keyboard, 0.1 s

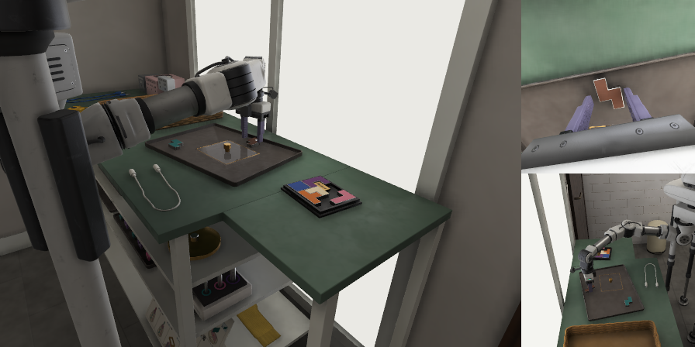R -17 372 1067, 0 100 -1, 78 -1 -62, 55. Base. Camera 403, 1 43 90, 100 -3 0

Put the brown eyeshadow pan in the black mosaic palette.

> d1 f2 s1
